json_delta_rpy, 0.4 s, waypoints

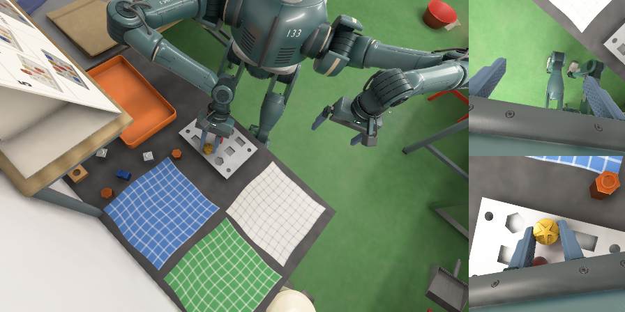R 458 -61 48, 50 2 -87, 4 -100 0, 33. L 356 270 237, 0 0 -100, 0 -100 0, 110. Base. Camera 769 12 800, -39 2 -92, -33 93 16

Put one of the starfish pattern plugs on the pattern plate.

{"right": {"position": {"x": -1.0, "y": -0.3, "z": -7.7}, "grip": 0.25}}
